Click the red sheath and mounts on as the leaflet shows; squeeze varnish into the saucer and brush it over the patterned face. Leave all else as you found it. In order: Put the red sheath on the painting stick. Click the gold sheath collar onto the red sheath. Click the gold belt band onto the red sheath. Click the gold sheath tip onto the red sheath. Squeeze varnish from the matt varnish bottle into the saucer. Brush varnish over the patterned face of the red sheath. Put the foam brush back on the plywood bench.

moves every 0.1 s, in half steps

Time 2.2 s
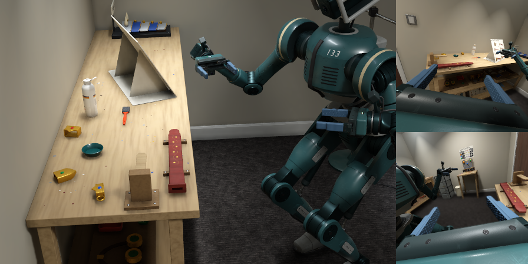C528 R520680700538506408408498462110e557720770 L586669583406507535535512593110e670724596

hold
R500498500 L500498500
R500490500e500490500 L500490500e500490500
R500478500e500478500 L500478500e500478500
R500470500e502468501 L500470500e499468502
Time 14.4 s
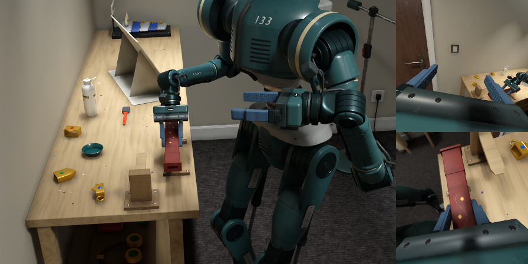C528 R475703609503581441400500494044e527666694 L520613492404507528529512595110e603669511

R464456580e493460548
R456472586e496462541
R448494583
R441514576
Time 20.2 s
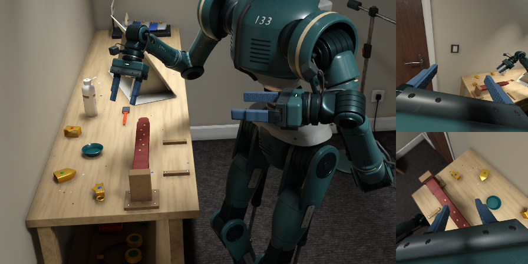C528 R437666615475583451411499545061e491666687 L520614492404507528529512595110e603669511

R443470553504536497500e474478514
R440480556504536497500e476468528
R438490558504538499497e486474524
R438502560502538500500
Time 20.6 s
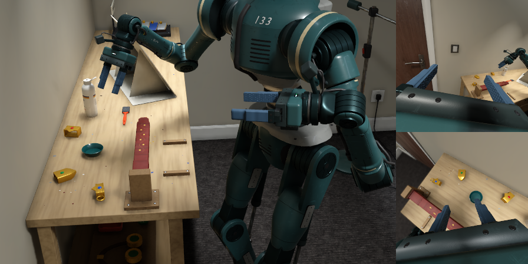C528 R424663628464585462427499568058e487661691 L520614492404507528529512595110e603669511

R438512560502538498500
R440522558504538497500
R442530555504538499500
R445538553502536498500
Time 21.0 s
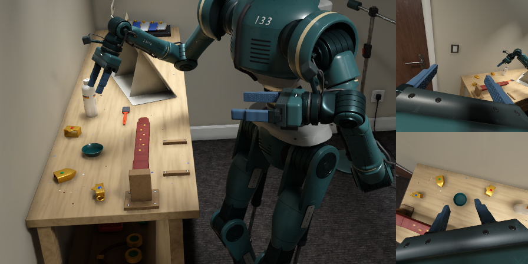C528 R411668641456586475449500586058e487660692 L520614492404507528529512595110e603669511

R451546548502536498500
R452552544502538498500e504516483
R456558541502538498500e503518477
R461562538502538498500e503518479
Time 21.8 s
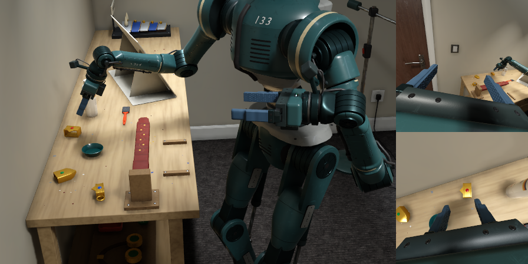C528 R394696657454589502504500600058e486664686 L520614492404507528529512595110e603669511

R482568517500532498500e486490504
R487554510500522500500e488490504
R495534505500512500500e493492505
R498514502
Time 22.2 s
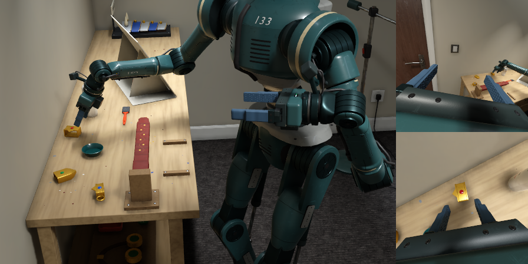C528 R391706659456589509519500598058e483662687 L520614492404507528529512595110e603669511

hold
R500500500500500500500
hold
R496508501e496496501
R488522504e488490504
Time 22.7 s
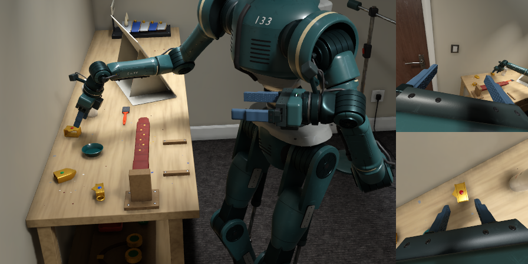C528 R390708659456589509519500598058e483661687 L520613492404507528529512595110e603669511

R483536505500502500500e484486504
R484544504e484488500
R486544504500500502460e489494496
R490540502500500502460e495502491
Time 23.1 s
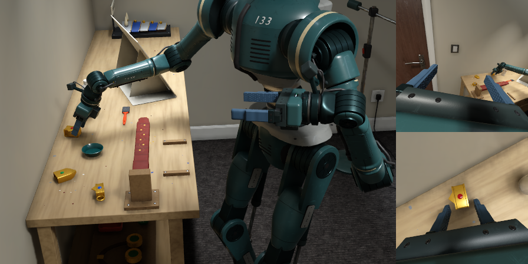C528 R387717660455589509520500598050e480659687 L520613492404507528529512595110e603669511

R496526501500500500460e497506490
R500510500500500500460
R500502500500500500464
hold
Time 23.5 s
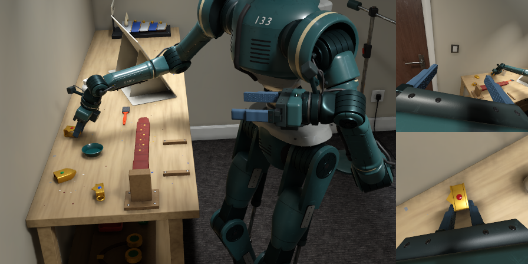C528 R387719660455589509520500598029e479660686 L520614492404507528529512595110e603669511

hold
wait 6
R513484506500498500500
R524470511500494500500
R528468510500484500500
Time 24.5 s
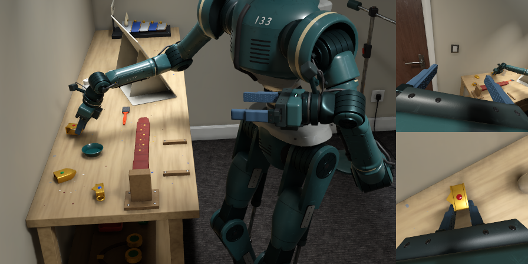C528 R389716662455589508518500598029e481658690 L520614492404507528529512595110e603669511

R526474508500472500500
R523480507500466500500
R523486507500464498500
R523488507500464498500
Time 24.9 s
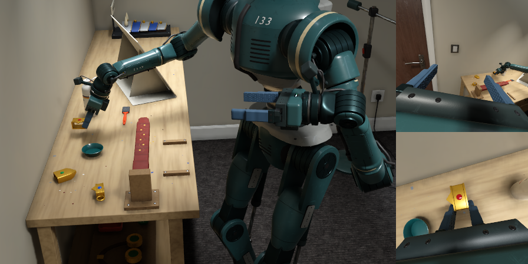C528 R394712663454589499498499600029e485651700 L520614492404507528529512595110e603669511

R525488506498464500500
R525490506498462500500
R525490506500462500500
R525492506500464500500
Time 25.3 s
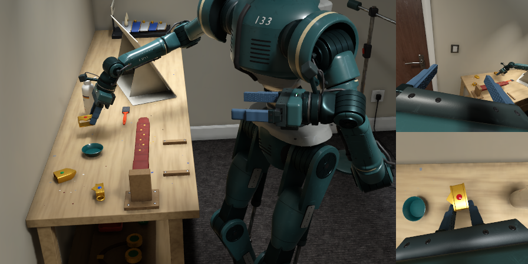C528 R400709664457589485466500594029e489643708 L520614492404507528529512595110e603669511

R528494508500464498500e514472522
R528494508500464498500
R528494508500464500500
R528496508500462500500
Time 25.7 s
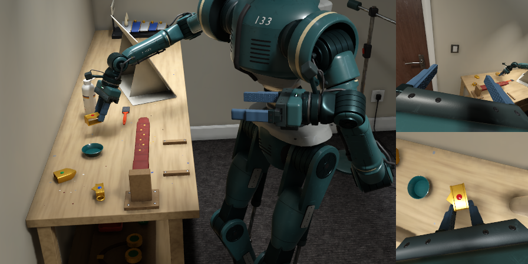C528 R407708666463589473441500581029e492637712 L520614492404507528529512595110e603669511

R529496508500462500500
R529498508500464500500
R529498508500464500500
R530498510500462500500
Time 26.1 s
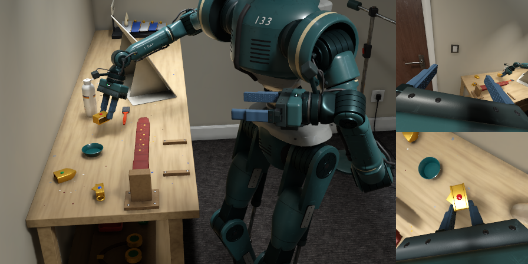C528 R413707668472589464421500561029e495634715 L520614492404507528529512595110e603669511

R530500510500462500500
R530502510500464498500
R530502510500464498500
R530502510500462500500
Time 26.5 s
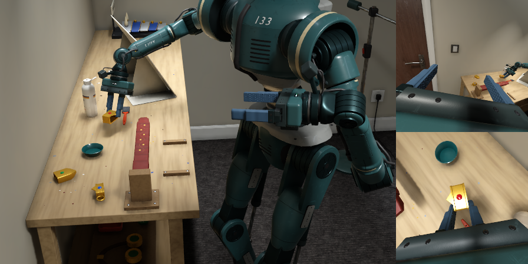C528 R420707670483589457407500537029e497634715 L520614492404507528529512595110e603669511

R530504510500462500500
R530504512500464500500
R530504512502464500500
R530506512502464498500
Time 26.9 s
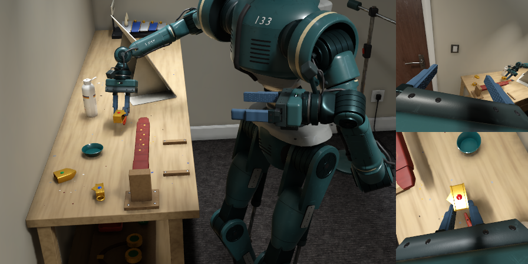C528 R426708672495589455400500509029e497634716 L520614492404507528529512595110e603669511

R530508512500464498500
R528510510500462500500
R528512510500462500500
R528512510500464500500
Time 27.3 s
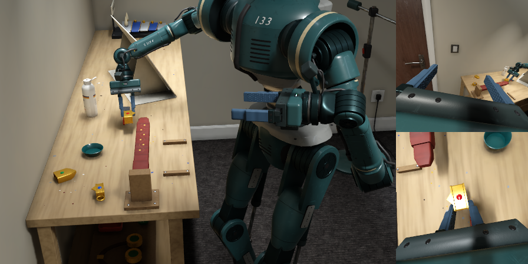C528 R433710674509589455402500480029e496633716 L520614492404507528529512595110e603669511

R528512512500464500500
R526514512500464498500
R522516511500464498500
R522520511500464500500
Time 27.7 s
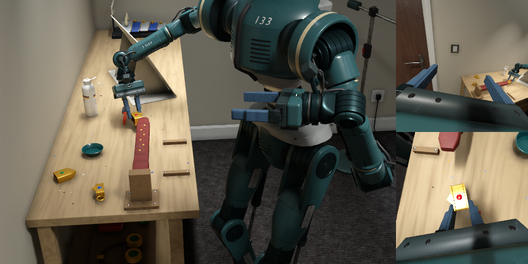C528 R439713677521589459411500454029e493633715 L520614492404507528529512595110e603669511

R520522509500464500500
R517526507500470500500
R513526508500478500500
R509518505500488500500
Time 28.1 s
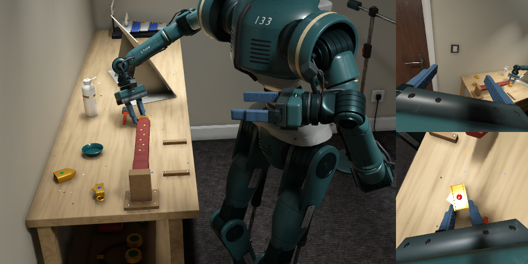C528 R442719679530589465424500435029e491634713 L520614492404507528529512595110e603669511

hold
hold
hold
R500502500500500500529
hold
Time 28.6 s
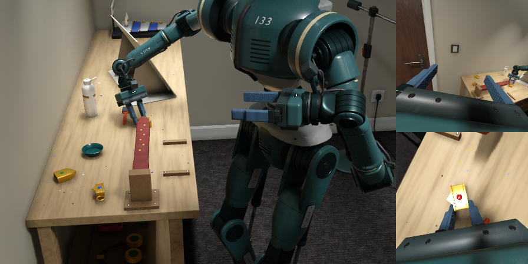C528 R443719679530589466425500434031e490635713 L520614492404507528529512595110e603669511

hold
hold
hold
hold
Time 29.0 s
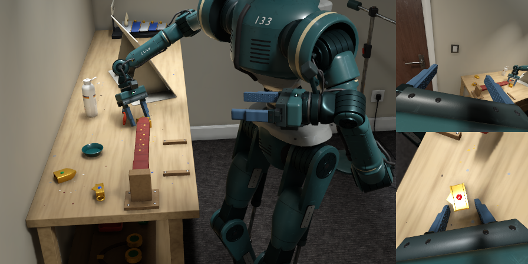C528 R443720679530589466425500434058e490635713 L520614492404507528529512595110e603669511

R498488500
R497468505
R495448507500504500500
R493432507500510500503e519474517
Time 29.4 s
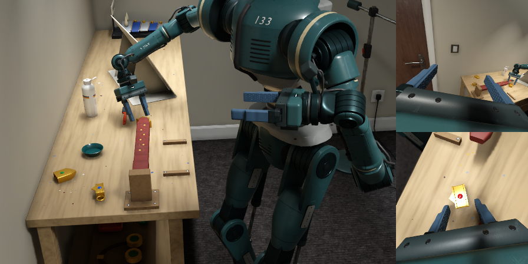C528 R442713680530589465424500435058e491630715 L520614492404507528529512595110e603669511

R495430505500520498507
R500440502497530496500
R502450500496536499503e548514509
R502458498496538499500e553532502
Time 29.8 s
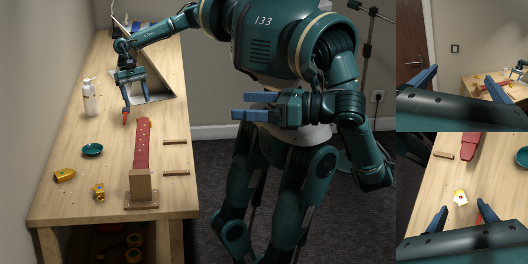C528 R441699680522588459413500452068e500630718 L520613492404507528529512595110e603669511

R504462497497538496504e549528501
R506464499498536498500e548532497
R508466499496536499503e551536492
R510466498496538499500e549526492
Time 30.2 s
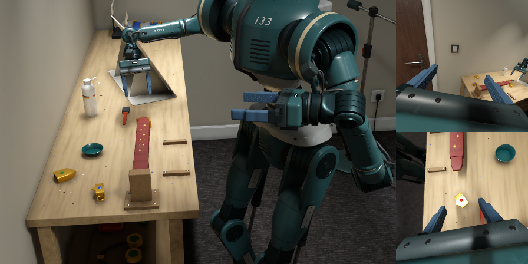C528 R443691680511587452402500478075e511637717 L520614492404507528529512595110e603669511

R514468498496538499503e551526490
R520474497496536501500e556538481
R521486495496536501504e559536479
R523502494496536501500e560526481
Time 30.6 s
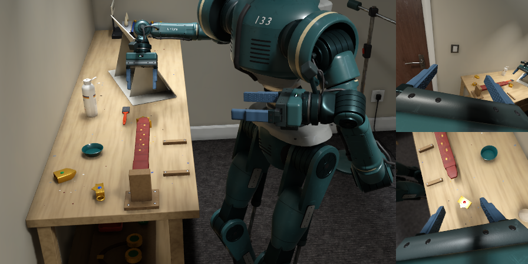C528 R447685680496585448400500507082e524644714 L520614492404507528529512595110e603669511

R521518495496536501500
R513528494496536501500
R507534495496536501500
R503536495496538501500
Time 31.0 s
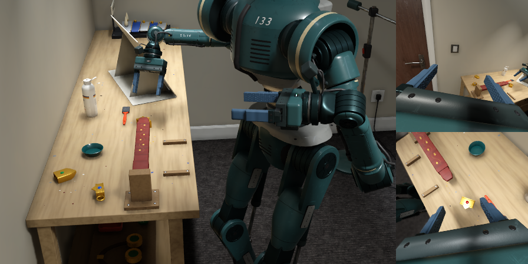C528 R450691678481584449406500535082e535649709 L520614492404507528529512595110e603669511

R501538496496538503500
R497536496496536503500
R495538497496536503500
R493542497498536502500
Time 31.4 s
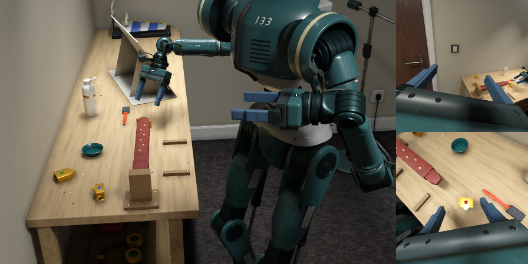C528 R450699678466582454420500560082e544655701 L520614492404507528529512595110e603669511

R495540497498532502500
R496532499498528502500
R496522499498518500500
R498510500500508500500
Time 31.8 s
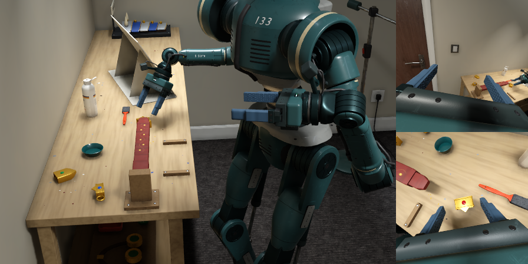C528 R448706677456581461434500575082e548659695 L520614492404507528529512595110e603669511

R500502500
hold
hold
R498514498
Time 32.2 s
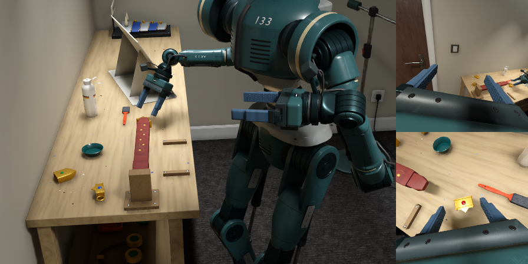C528 R448707677456581462435500576082e548659694 L520614492404507528529512595110e603669511

R493530495
R489540492e487520484
R489546492500500500460
R489540492500500500460
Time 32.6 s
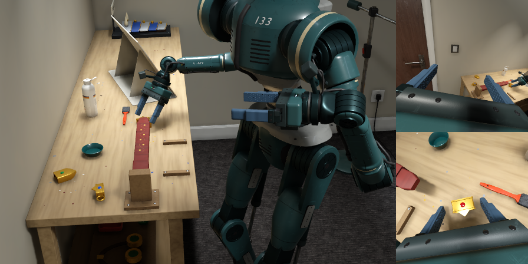C528 R446715676456581461435500576079e546663692 L520614492404507528529512595110e603669511

R493530493500500500460
R497516496502500500460
R500506500502500500460
R500500500500500500490
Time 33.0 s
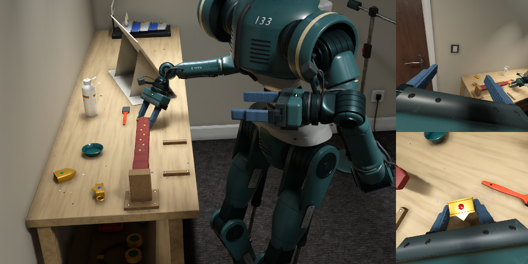C528 R445719675456581462435500576054e544664691 L520614492404507528529512595110e603669511

R500500500500500500490
R500500500500500500490
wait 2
R502482500500494500500
R504462497500488500500
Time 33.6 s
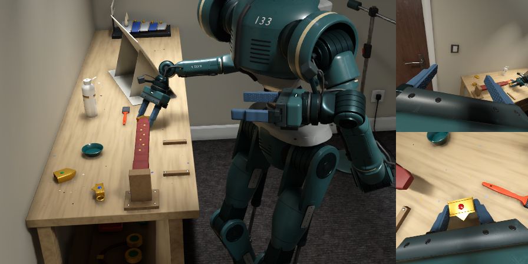C528 R446718675456581461433500575054e544664691 L520614492404507528529512595110e603669511

R503454493500480500500
R505454491500472500500
R505458493500468500500
R505464493500466500500
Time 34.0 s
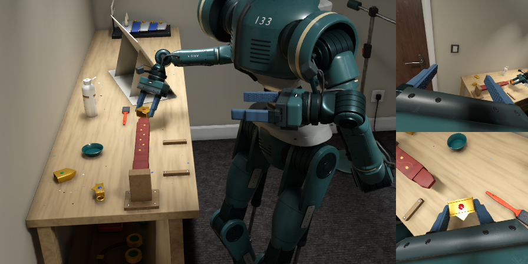C528 R447707673466581453418500558054e541659699 L520614492404507528529512595110e603669511

R507468493500464500500
R509470493498464500500e473484522
R510474486498464498500e474488518
R511480480500466500500
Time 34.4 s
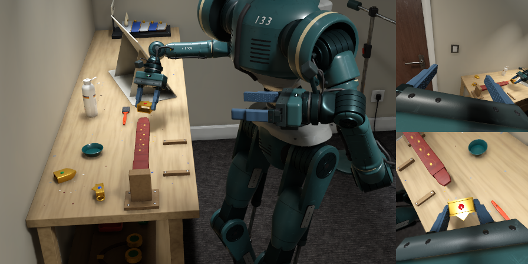C528 R449700670481581445406500533054e535655704 L520613492404507528529512595110e603669511

R511496476500466500500
R506508473500464498500
R500512472500464500500
R496512472500466500500
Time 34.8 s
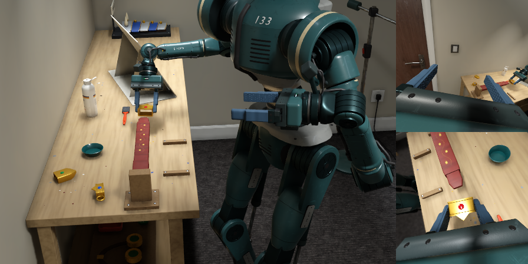C528 R450702664496581442400500506054e528653707 L520614492404507528529512595110e603669511

R492508475500472500500
R488504477500478500500
R492502485
hold
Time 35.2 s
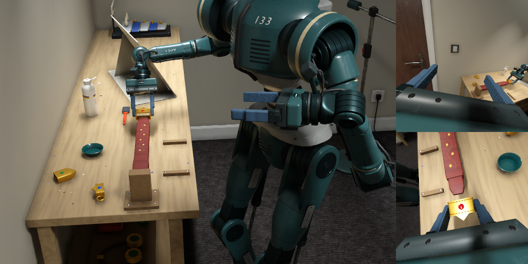C528 R448703660504581442400500493054e519653708 L520614492404507528529512595110e603669511

R500500500500500500500
hold
hold
hold
R505498483
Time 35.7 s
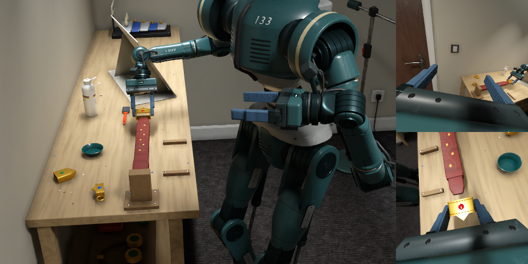C528 R448703660504581442400500493054e519653708 L520614492404507528529512595110e603669511

R509498466502502500500
R506500448
R504500435
R505500424
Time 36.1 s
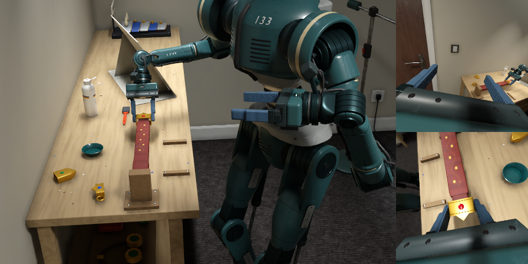C528 R449703647504582443400500494054e518655707 L520614492404507528529512595110e603669511

R506498420e481522481
R505498414e476526475
R504500408e469526472
R506500408e467528469
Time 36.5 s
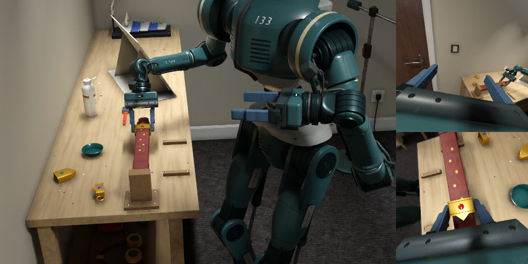C528 R451703628504582443400501494054e512660702 L520614492404507528529512595110e603669511

R506498408e466530463
R506498408e465532457
R506500408e466534451
R506500408e469534444
